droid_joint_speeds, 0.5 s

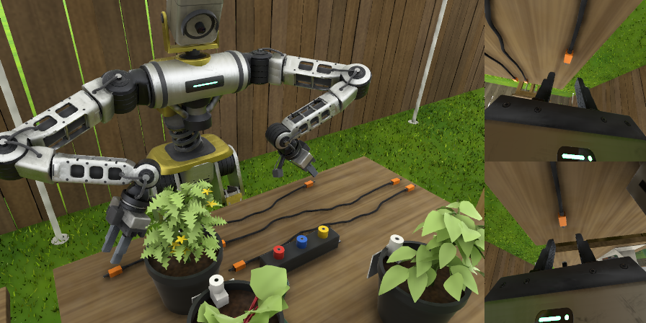R joints 60 69 -88 134 44 -109 -34, 305 -357 67, 11 -57 -82, 98 19 0, 40. L joints 88 43 -122 134 71 -107 9, 260 282 67, -3 64 -76, -100 -5 0, 40. Torso joints 428. Base. Camera 982 -401 668, -74 44 -51, 52 86 -1

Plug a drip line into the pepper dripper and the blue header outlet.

[-0.15, -0.09, -0.08, -0.18, -0.14, 0.13, 0.10, 0.64, -0.18, -0.06, -0.08, -0.19, -0.16, 0.12, 0.02, 0.64, 0.000, 0.000, 0.000, 0.000]
